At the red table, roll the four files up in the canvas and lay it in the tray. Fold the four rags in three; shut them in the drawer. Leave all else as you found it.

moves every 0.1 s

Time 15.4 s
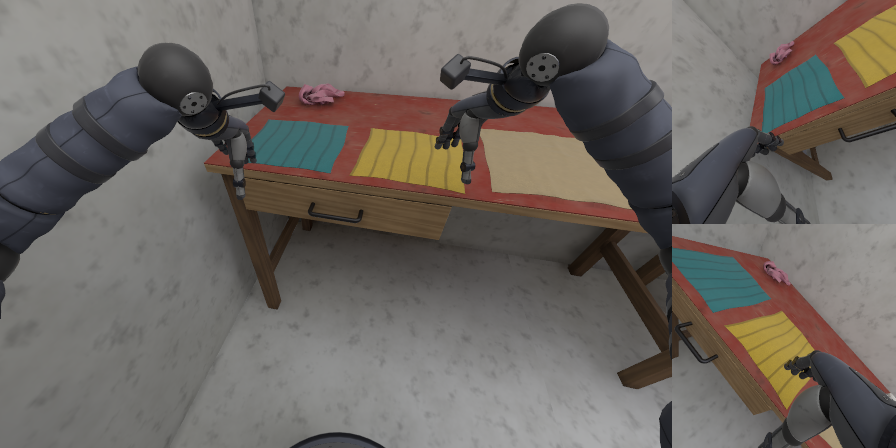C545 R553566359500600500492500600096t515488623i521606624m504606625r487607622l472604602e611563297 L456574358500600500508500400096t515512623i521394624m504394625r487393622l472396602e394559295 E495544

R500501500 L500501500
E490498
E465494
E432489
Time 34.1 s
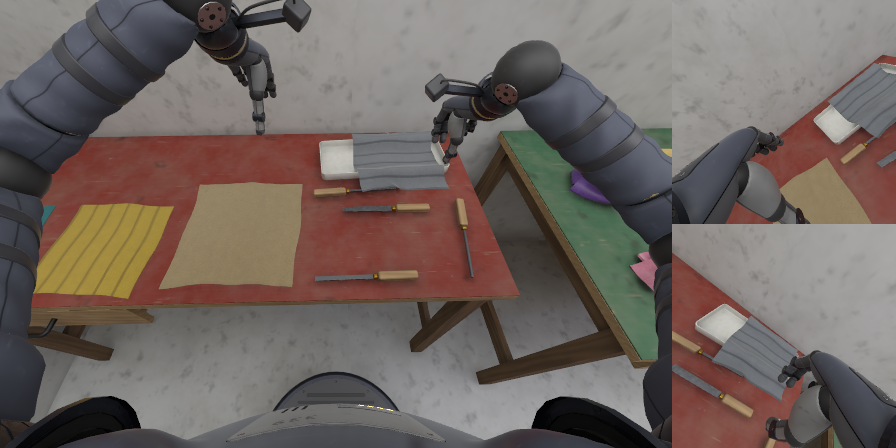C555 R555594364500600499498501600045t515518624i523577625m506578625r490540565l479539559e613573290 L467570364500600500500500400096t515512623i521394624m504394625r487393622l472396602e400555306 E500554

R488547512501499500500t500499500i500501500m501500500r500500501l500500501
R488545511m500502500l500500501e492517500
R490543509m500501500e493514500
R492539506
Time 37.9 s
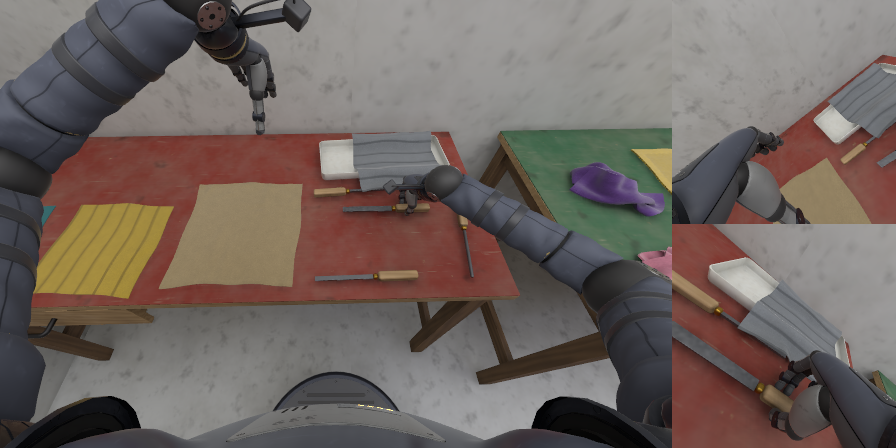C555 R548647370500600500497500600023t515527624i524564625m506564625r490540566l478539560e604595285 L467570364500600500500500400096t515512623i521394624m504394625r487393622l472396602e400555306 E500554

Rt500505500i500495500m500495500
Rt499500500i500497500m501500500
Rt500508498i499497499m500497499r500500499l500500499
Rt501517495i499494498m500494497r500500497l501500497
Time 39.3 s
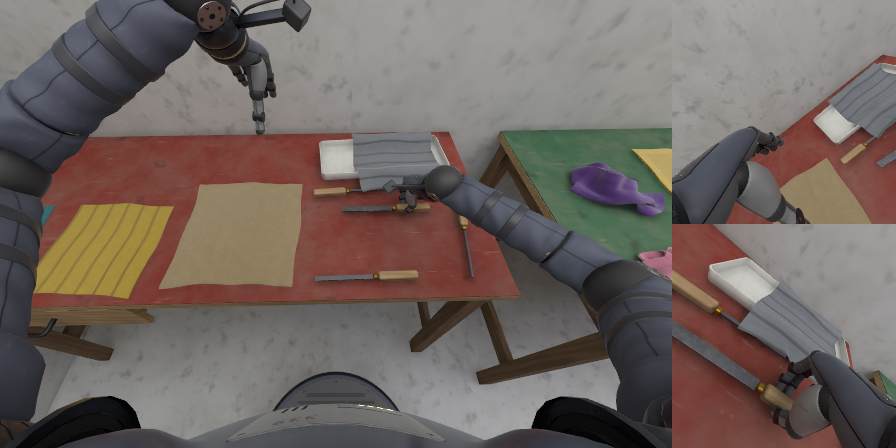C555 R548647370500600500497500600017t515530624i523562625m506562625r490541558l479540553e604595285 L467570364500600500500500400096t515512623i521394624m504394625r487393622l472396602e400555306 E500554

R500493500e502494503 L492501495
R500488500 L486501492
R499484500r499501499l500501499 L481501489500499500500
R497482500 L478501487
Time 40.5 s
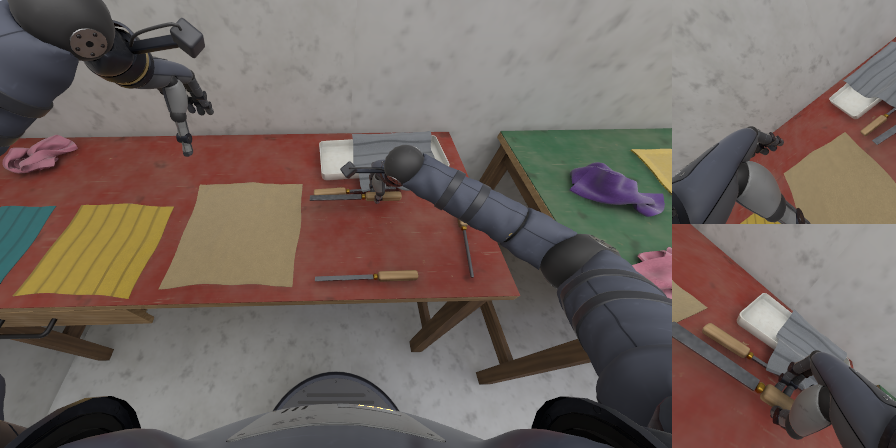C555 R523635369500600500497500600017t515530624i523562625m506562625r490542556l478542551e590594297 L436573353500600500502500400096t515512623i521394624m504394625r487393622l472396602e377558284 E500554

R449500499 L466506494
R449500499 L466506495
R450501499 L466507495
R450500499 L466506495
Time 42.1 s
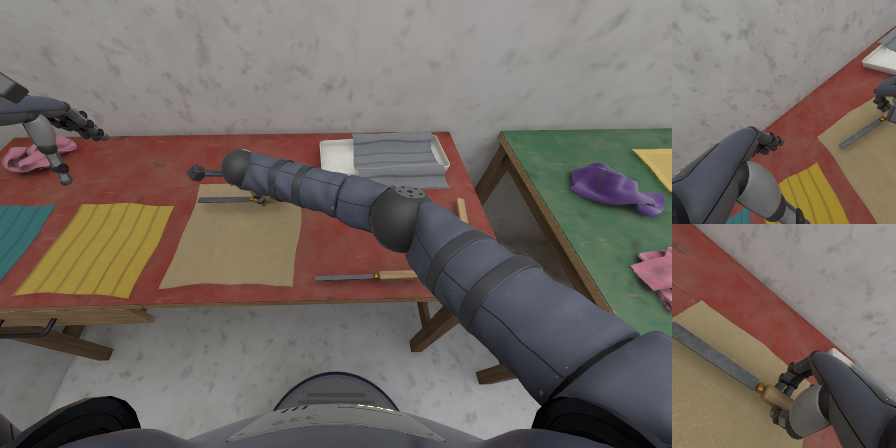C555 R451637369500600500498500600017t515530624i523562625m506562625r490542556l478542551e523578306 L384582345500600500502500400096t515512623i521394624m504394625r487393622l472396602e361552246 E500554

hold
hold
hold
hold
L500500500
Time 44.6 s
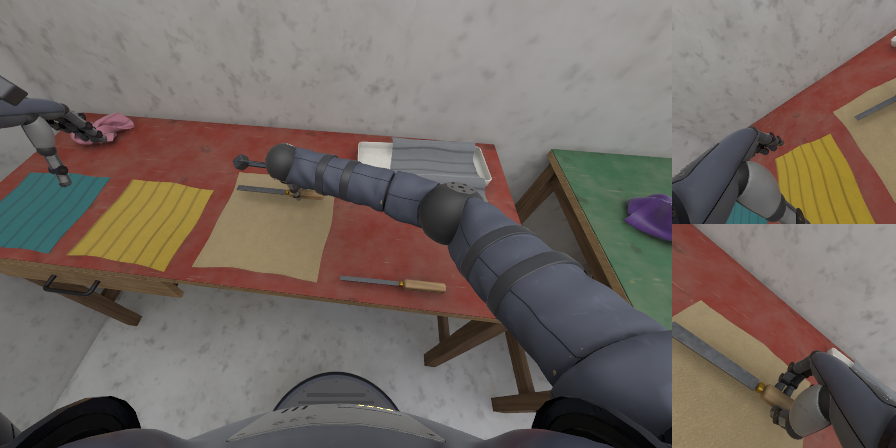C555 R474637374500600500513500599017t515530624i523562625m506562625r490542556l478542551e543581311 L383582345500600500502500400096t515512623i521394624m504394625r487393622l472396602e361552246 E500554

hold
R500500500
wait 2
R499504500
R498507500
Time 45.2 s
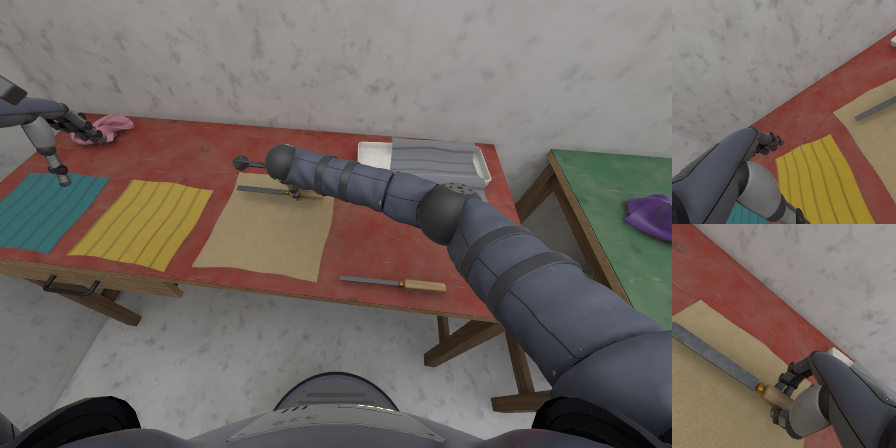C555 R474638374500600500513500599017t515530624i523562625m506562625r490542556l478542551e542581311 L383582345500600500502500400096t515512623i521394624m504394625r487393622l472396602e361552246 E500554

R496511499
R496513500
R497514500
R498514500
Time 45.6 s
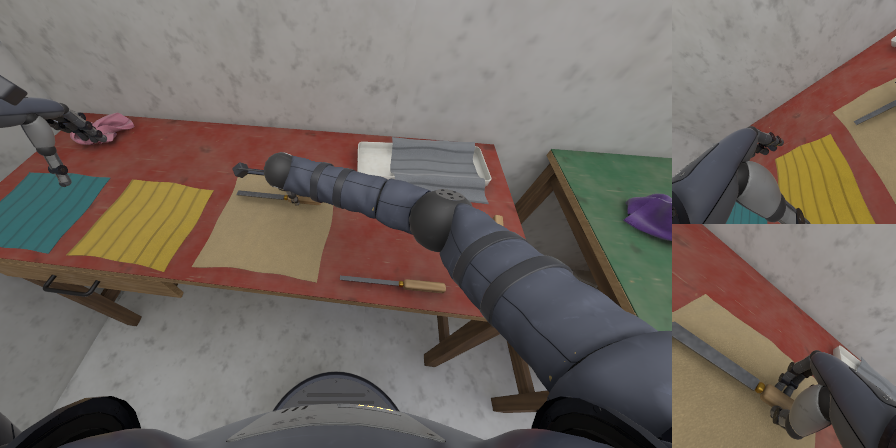C555 R472643374500600500513500599017t515530624i523562625m506562625r490542556l478542551e539583309 L383582345500600500502500400096t515512623i521394624m504394625r487393622l472396602e361552246 E500554

R499512500
R500509500
hold
R501502499
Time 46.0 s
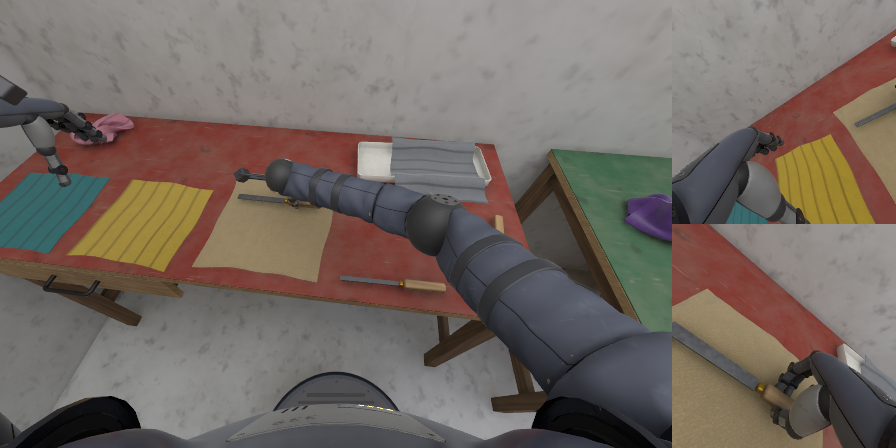C555 R472646374500600500513500599017t515530624i523562625m506562625r490542556l478542551e538585308 L383582345500600500502500400096t515512623i521394624m504394625r487393622l472396602e361552246 E500554

hold
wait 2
Rt501510498i500494499m500494498
Rt501500500i500499500m500499500
Rt500499500i500502500m500501500
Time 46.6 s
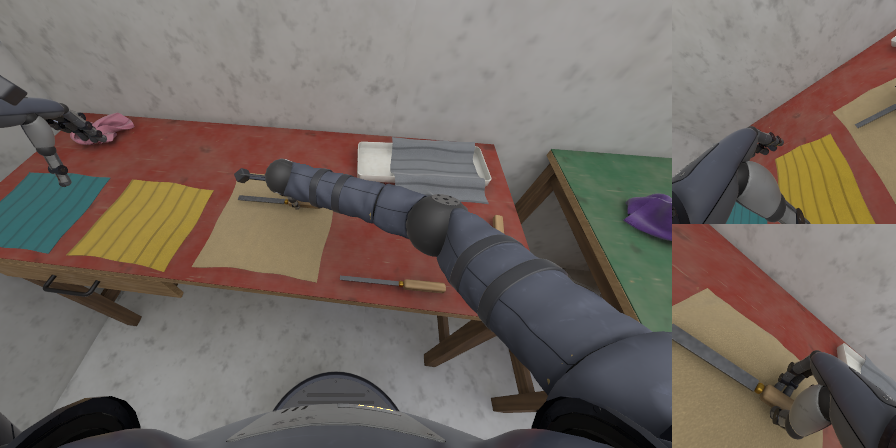C555 R472647374500600500513500599018t515529624i524562626m506562625r490542556l478542551e538585308 L383582345500600500502500400096t515512623i521394624m504394625r487393622l472396602e361552246 E500554

Rt500498500i499503500m500503500
Rt500497500i500504500m500504500
R500501500t500496500i500505500m500506500r500499502l500499501
Rt500497500r501497503l501497503
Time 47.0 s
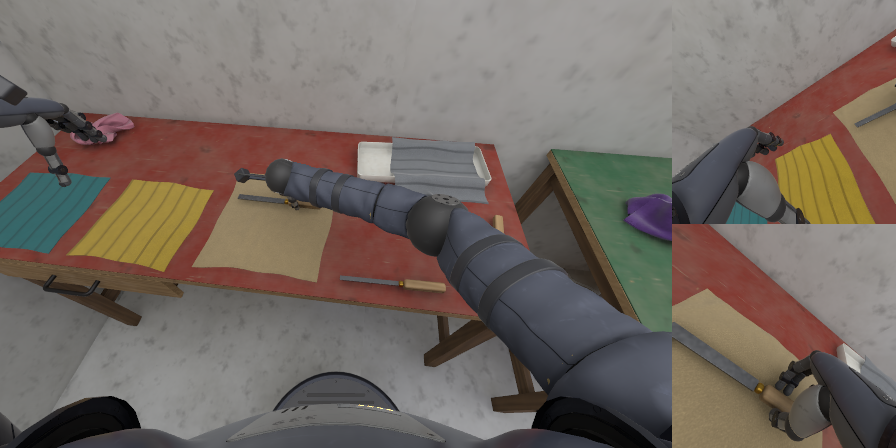C555 R472646374500600500513500599026t515525624i523566626m506566625r490542556l478541551e538585308 L383582345500600500502500400096t515512623i521394624m504394625r487393622l472396602e361552246 E500554

Rt500499500i500503500r500499506l500499504
Rr500499504l501499503
Rr500500503
Rr500500502l500500503
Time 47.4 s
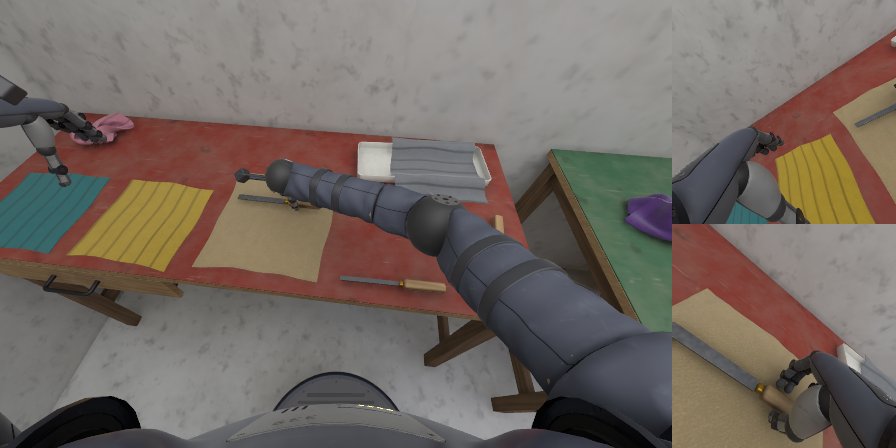C555 R472647374500600500513500599030t515524624i523569626m506569625r490540562l479539555e538585308 L383582345500600500502500400096t515512623i521394624m504394625r487393622l472396602e361552246 E500554

Rr500500502l500500503
Rr500500502
Rr500500502l501500502
Rr500500502
R500498500t500492500i500508500m500508500r500500502
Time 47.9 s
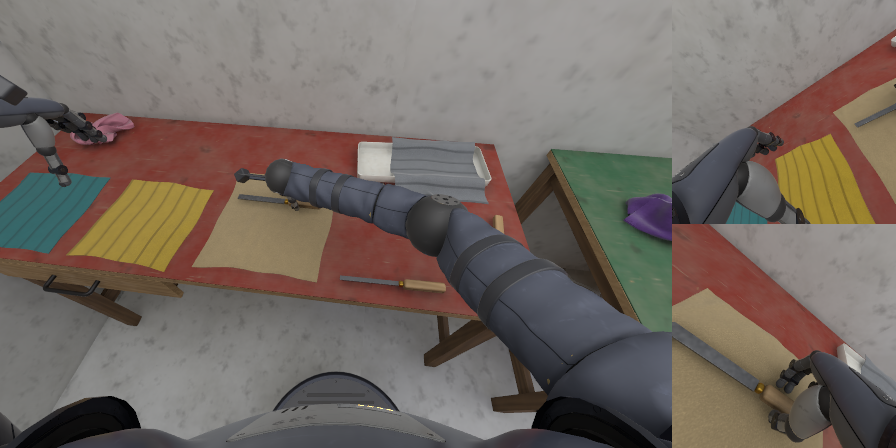C555 R472647374500600500513500599030t515524624i523569626m506569625r490540565l479539559e538585308 L383582345500600500502500400096t515512623i521394624m504394625r487393622l472396602e361552246 E500554

R501494500t500490500i500510500m500510500
R502488500
R502482499
R505479496
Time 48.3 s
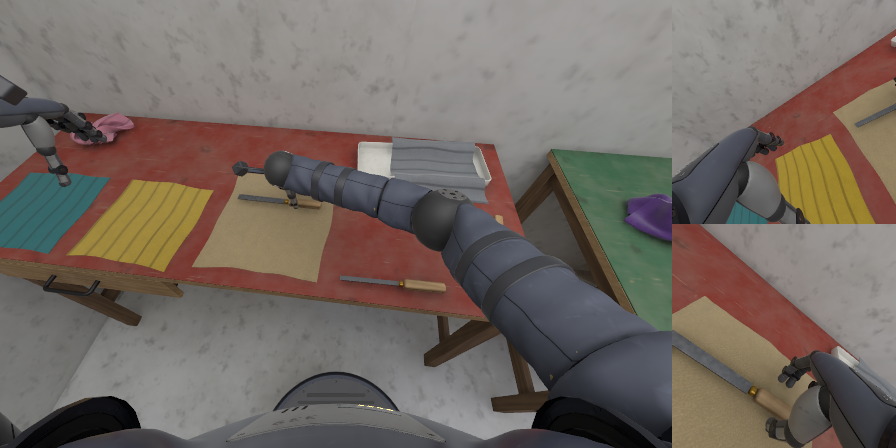C555 R473640374500600500513500599049t515515624i523579626m506579625r490540566l479539559e540583309 L383582345500600500502500400096t515512623i521394624m504394625r487393622l472396602e361552246 E500554

R508477493e518488508
R514481489e525487508
R521488483e531494505
R528494477
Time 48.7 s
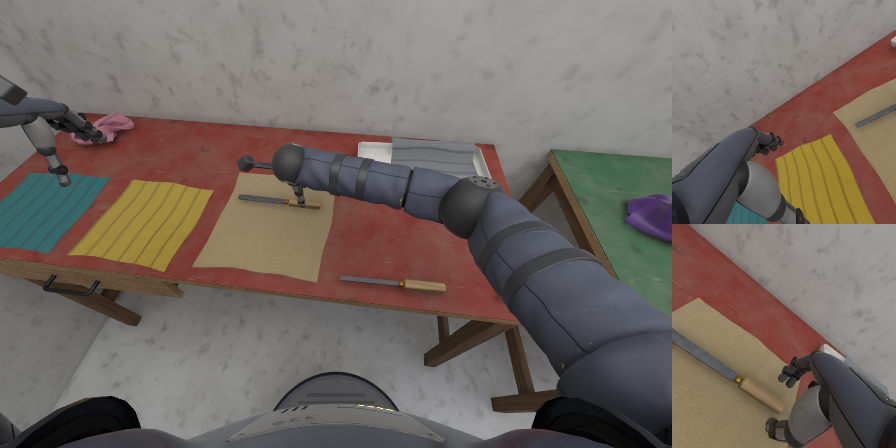C555 R480633368500600501513499599050t515514624i523579626m506579625r490540566l479539559e551580312 L383582345500600500502500400096t515512623i521394624m504394625r487393622l472396602e361552246 E500554

R534498472
R537500469499499500500
R538501467
R539501467e544502490
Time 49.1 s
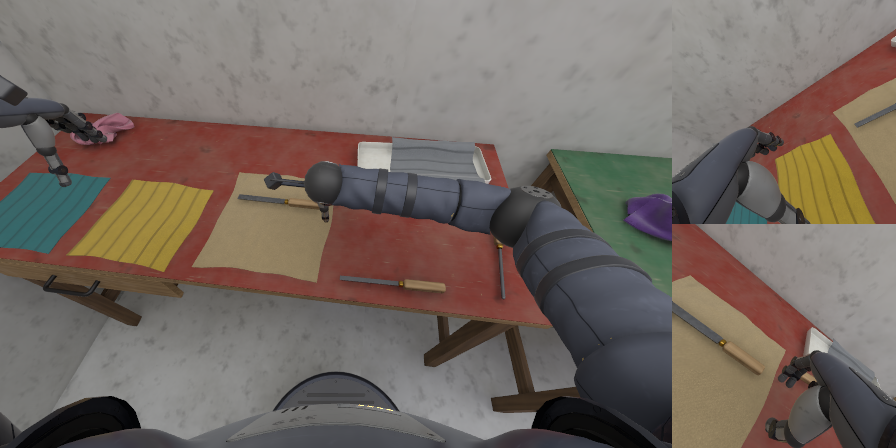C555 R496632354500600500512500599050t515514624i523579626m506579625r490540566l479539559e570582310 L383582345500600500502500400096t515512623i521394624m504394625r487393622l472396602e361552246 E500554

R539501467e543499489
R539501467
R539501466
R539501466
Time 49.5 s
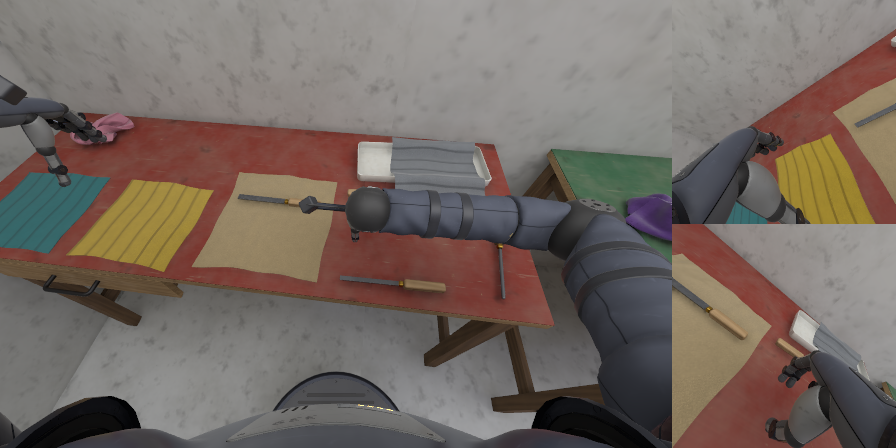C555 R513631339500600500512500599050t515514624i523579626m506579625r490540566l479539559e589583304 L383582345500600500502500400096t515512623i521394624m504394625r487393622l472396602e361552246 E500554

R539501467
R539501467e540494476
R539501467e539491474
R538500468500499500500
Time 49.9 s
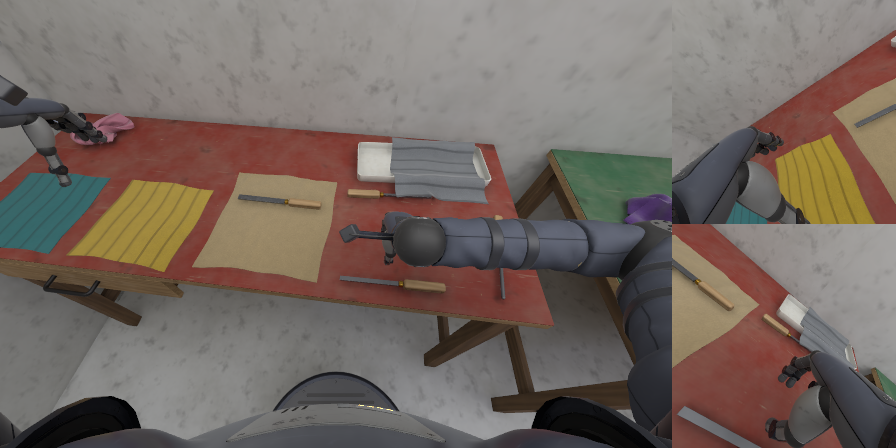C555 R530632325500600500512500599050t515514624i523579626m506579625r490540566l479539559e606581293 L383582345500600500502500400096t515512623i521394624m504394625r487393622l472396602e361552246 E500554

R536501469
R532503472
R527506477
R520511483
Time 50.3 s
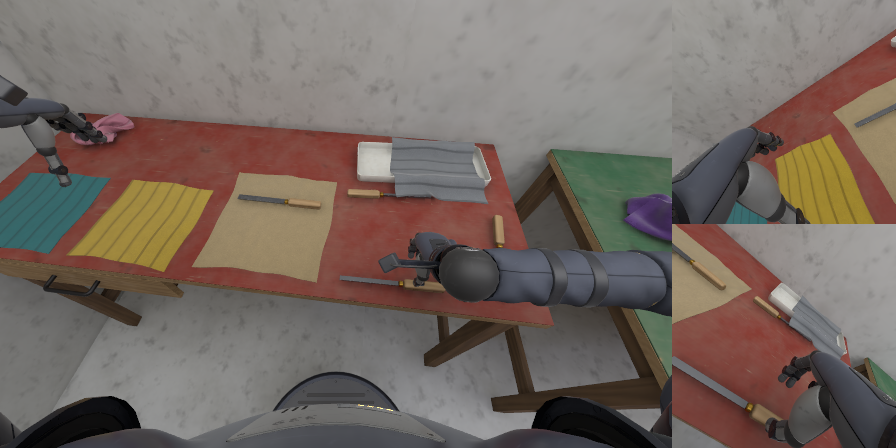C555 R543633314500600501511499599050t515514624i523579626m506579625r490540566l479539559e620578279 L383582345500600500502500400096t515512623i521394624m504394625r487393622l472396602e361553246 E500554

R512517490
R505519496
R501516499
R500510500
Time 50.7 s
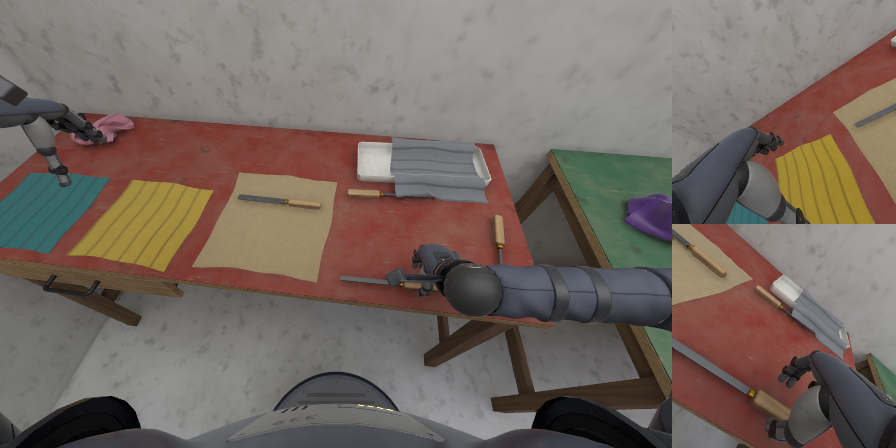C555 R546640312500600500511500599050t515514624i523579626m506579625r490540566l479539559e623579274 L383582345500600500502500400096t515512623i521394624m504394625r487393622l472396602e361552246 E500554

hold
hold
hold
R500504500e499498503
R500509501
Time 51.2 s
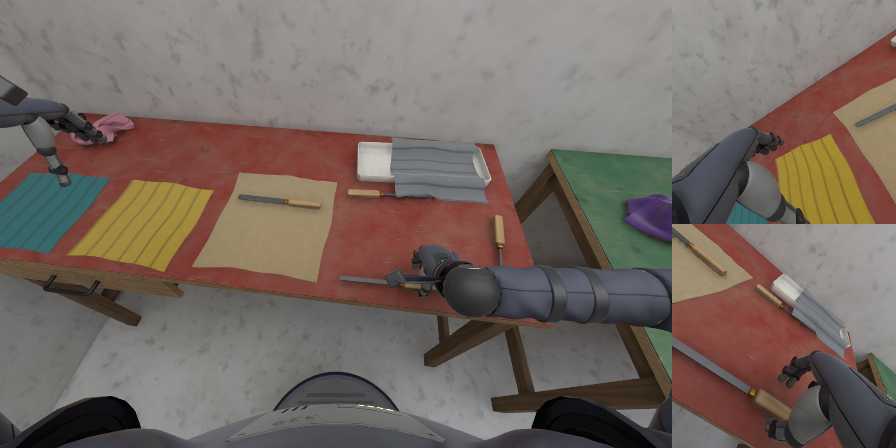C555 R546641312500600500511500599050t515514624i523579626m506579625r490540566l479539559e622579274 L383582345500600500502500400096t515512623i521394624m504394625r487393622l472396602e361552246 E500554

R500513501
R500515500
R500514499
R500510500
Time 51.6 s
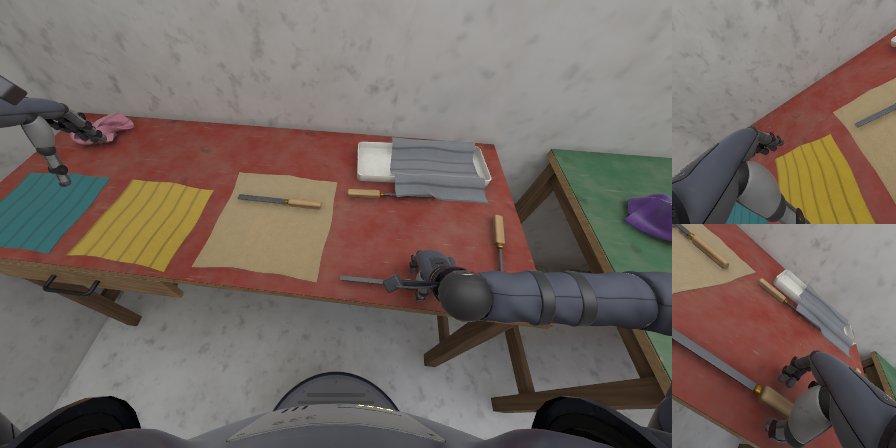C555 R546646312500600500511500599050t515514624i523579626m506579625r490540566l479539559e622581274 L383582345500600500502500400096t515512623i521394624m504394625r487393622l472396602e361552246 E500554

R500506500
hold
hold
hold
Rt500506500i500495500m500495500
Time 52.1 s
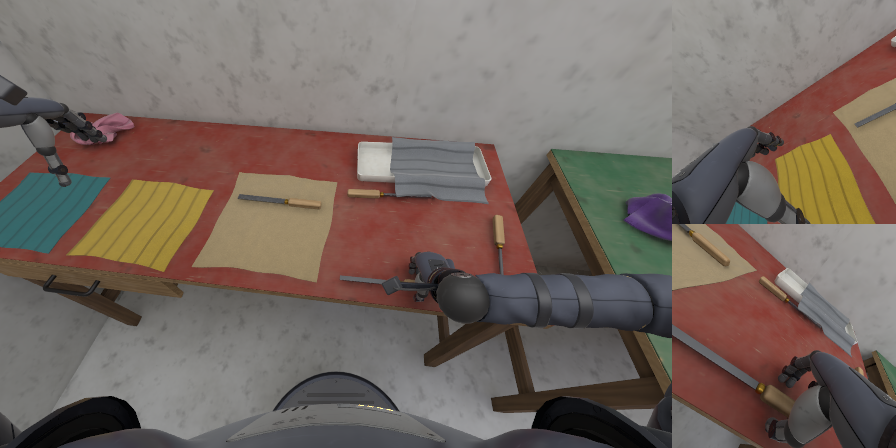C555 R546647312500600500511500599050t515515624i523579626m506579625r490540566l479539559e621582274 L383582345500600500502500400096t515512623i521394624m504394625r487393622l472396602e361552246 E500554

hold
Rt500506500i500495500m500495500
Rt500504500i500494500m500495500
Rt500504500i500494500m500495500
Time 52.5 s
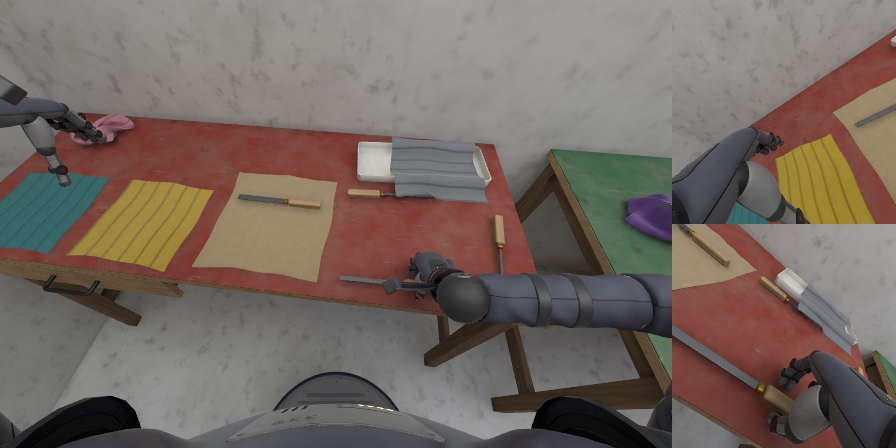C555 R546647312500600500511500599036t515521624i523572626m506572625r490540566l479539559e621582274 L383582345500600500502500400096t515512623i521394624m504394625r487393622l472396602e361552246 E500554

Rt500504500i500494500m500495500
Rt500504500i500494500m500495500
Rt500504500i500494500m500495500
Rt500504500i500494500m500495500
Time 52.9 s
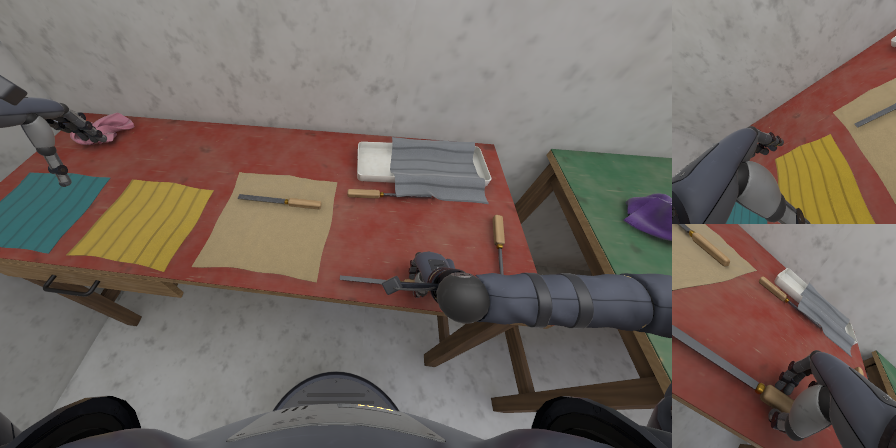C555 R546647312500600500511500599024t515526624i523564626m506566625r490540566l479539559e621582274 L383582345500600500502500400096t515512623i521394624m504394625r487393622l472396602e361552246 E500554

Rt500504500i500494500m500495500
Rt500505500i500494500m500495500
Rt499500500i500499500m500495500
Rt500502499i500497499m500499499
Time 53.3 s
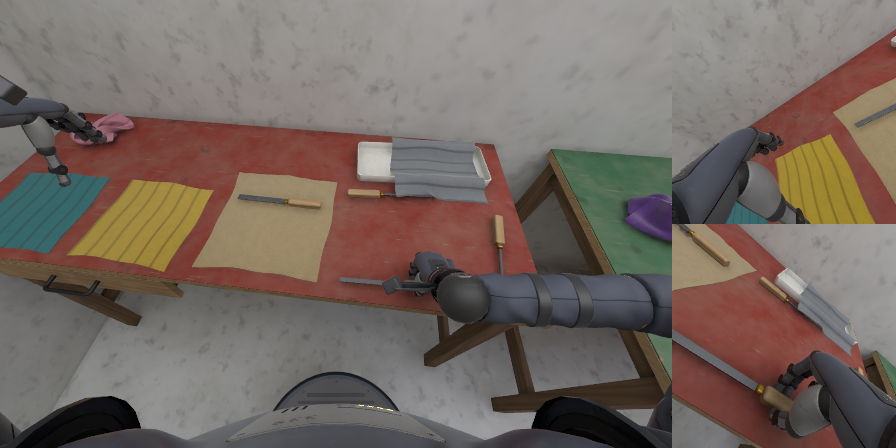C555 R546647312500600500511500599020t515526625i524561626m506561626r490540566l479539559e621582274 L383582345500600500502500400096t515512623i521394624m504394625r487393622l472396602e361552246 E500554

Rt501510497i499494498m500497498r500500499
Rt502519495i499490497m500494497r500500497l500500497
Rt502524493i498488496m499490496
Rr500500497
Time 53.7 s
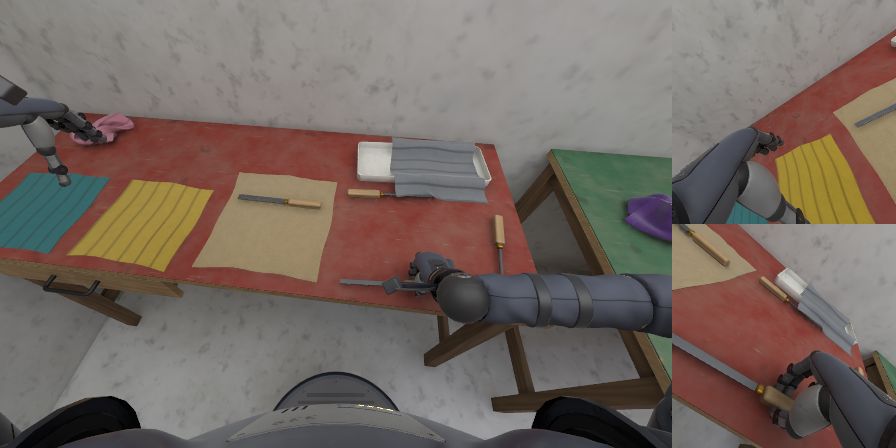C555 R546647312500600500511500599017t515529624i524560626m506561625r490540563l479540557e621582274 L383582345500600500502500400096t515512623i521394624m504394625r487393622l472396602e361552246 E500554

Ri498487496r500500497l501501498
Rt503522493l501501498
Rr500500497l501501498
Rr500500497l500500498
hold
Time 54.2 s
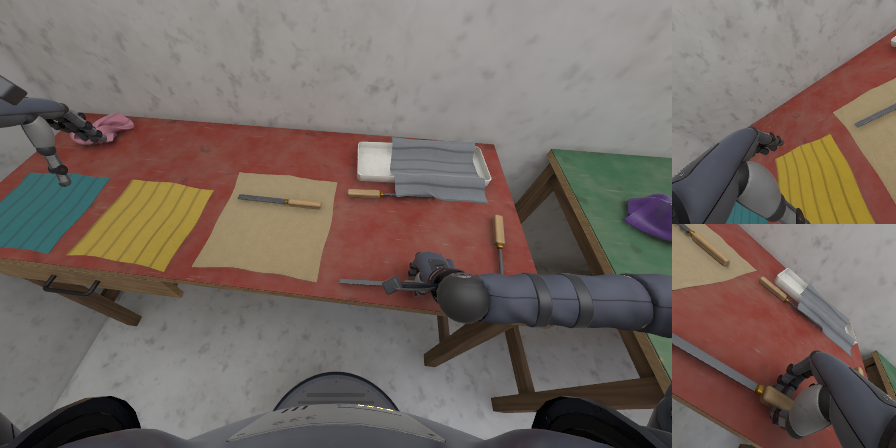C555 R546647312500600500511500599017t515529624i525560626m506561625r490540560l479541554e621582274 L383582345500600500502500400096t515512623i521394624m504394625r487393622l472396602e361552246 E500554

Rr500501498l500500498
hold
hold
R500502500i497487495r500501499l500501499
hold
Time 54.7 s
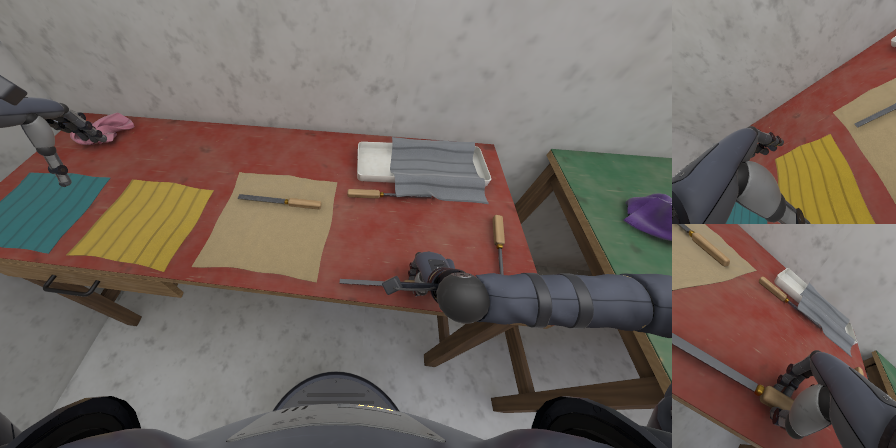C555 R546647312500600500511500599017t515529624i524559626m506561625r490541557l478541552e621582274 L383582345500600500502500400096t515512623i521394624m504394625r487393622l472396602e361553246 E500554

hold
R500498500r499501499
R501493500
R501485500
R499480500
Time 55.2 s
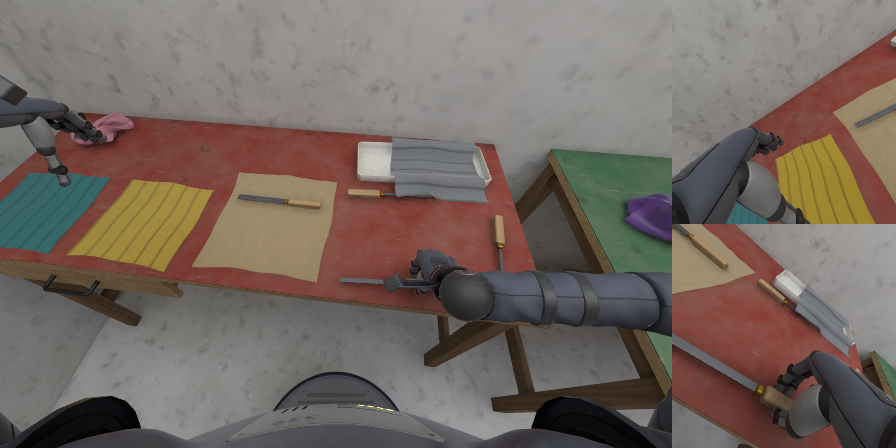C555 R546644312500600500511500599017t515529624i524559626m506561625r490542556l478542551e622580274 L383582345500600500502500400096t515512623i521394624m504394625r487393622l472396602e361552246 E500554

R495477503
R491478507
R483484512e485499522
R475491518e477504529
